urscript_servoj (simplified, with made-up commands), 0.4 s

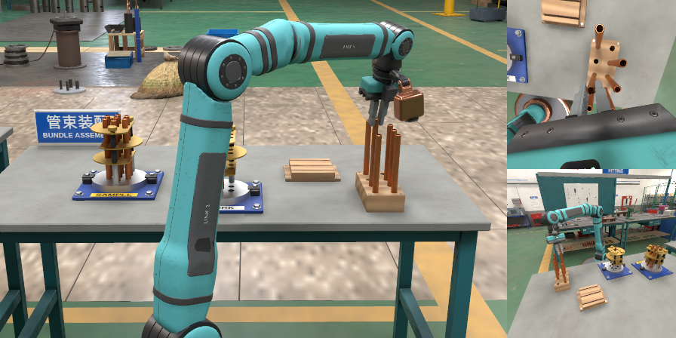R joints 70 5 89 13 81 108, 340 -613 233, 24 1 -97, 1 -100 0, 15. Base. Camera -1176 277 680, 89 -32 -32, -34 -94 0
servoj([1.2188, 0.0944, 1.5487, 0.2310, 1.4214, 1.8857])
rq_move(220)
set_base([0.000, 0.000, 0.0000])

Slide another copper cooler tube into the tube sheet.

servoj([1.1470, 0.0165, 1.4887, 0.2235, 1.5382, 1.9857])
rq_move(255)
